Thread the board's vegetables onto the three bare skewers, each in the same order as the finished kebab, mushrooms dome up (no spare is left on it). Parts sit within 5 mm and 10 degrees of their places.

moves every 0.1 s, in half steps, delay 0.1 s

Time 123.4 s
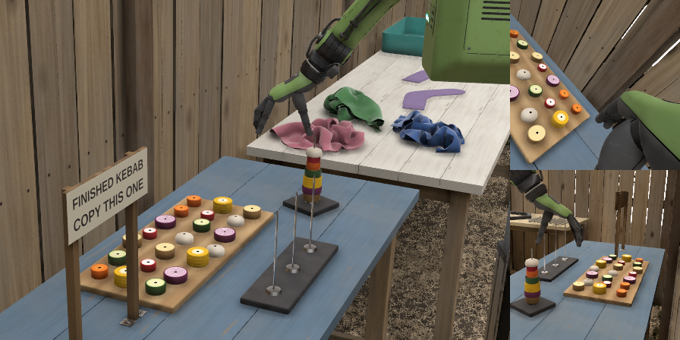C521 R520653720500600500400500504096t515488623i521606624m504606625r487607622e587549704

hold
R499500496
R498502486500502500500
R495504474
R494504464
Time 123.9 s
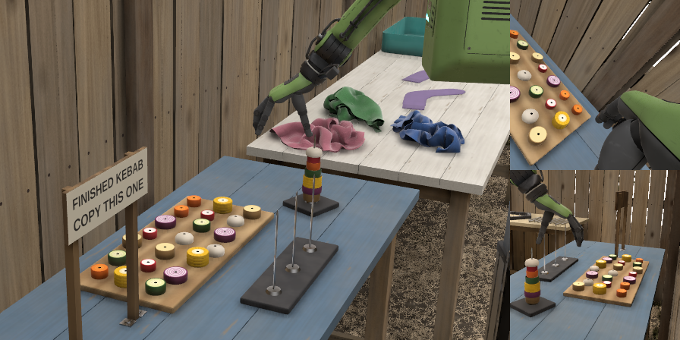C521 R520653718500600500400500504096t515488623i521606624m504606625r487607622e587549704

R494504464
R495502474
R499500487
hold
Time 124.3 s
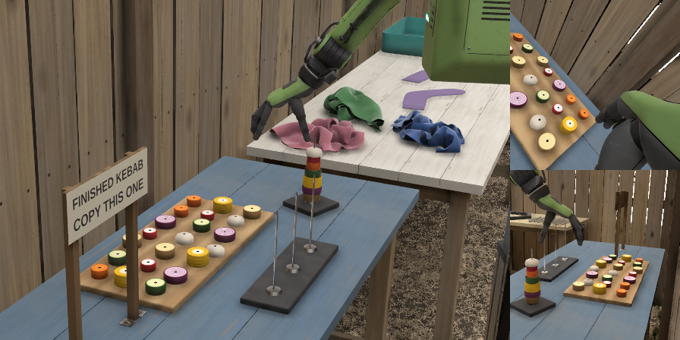C521 R519654712500600500400500505096t515488623i521606624m504606625r487607622e587549704

R500500500
hold
hold
B502500506
B507500521
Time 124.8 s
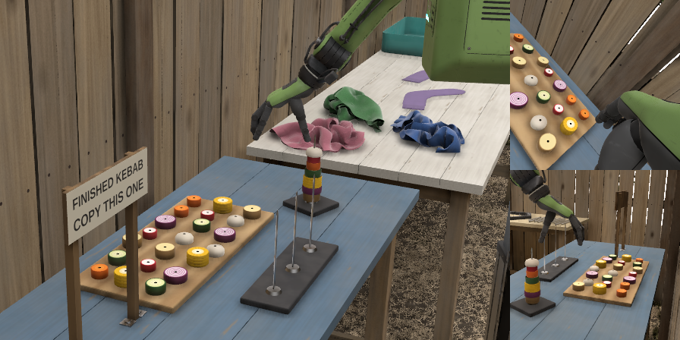C521 R519654711500600500400500505096t515488623i521606624m504606625r487607622e587549704

R497500497 B512500537
B514501544
B512500537
B507500519
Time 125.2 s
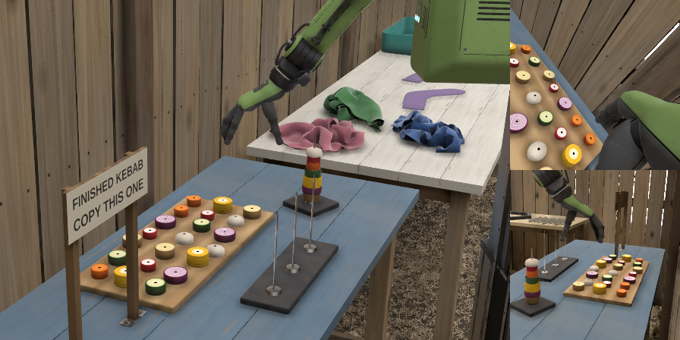C521 R499654701500600500400500494096t515488623i521606624m504606625r487607622e571549702

R508498501
hold
hold
hold
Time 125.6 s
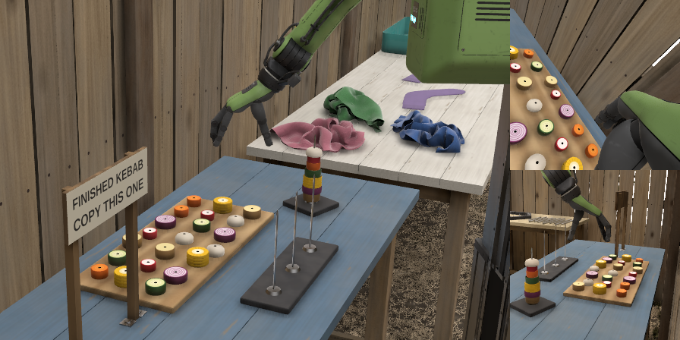C521 R497654700500600500400500492096t515488623i521606624m504606625r487607622e565549701

hold
hold
hold
hold
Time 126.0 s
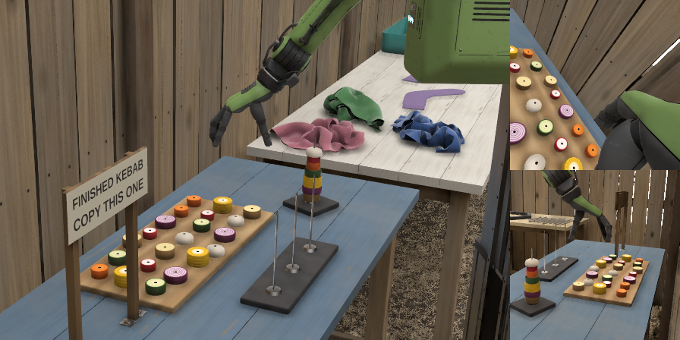C521 R496654700500600500400500492096t515488623i521606624m504606625r487607622e565549701

hold
Ri498500500m500487500r500495501
Ri496500500m500461491r500472499
Ri495500500m501444468r501440477
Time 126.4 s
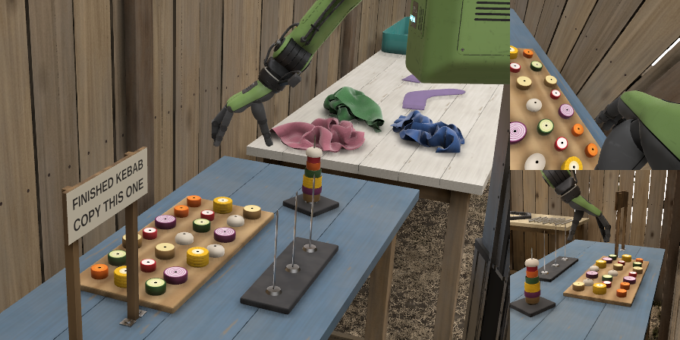C521 R497654700500600500400500492096t515488623i520606624m504598625r487603622e565549701

Rm502455454r502442452
Ri498500500m502478461r505469452
Rr502493469
hold
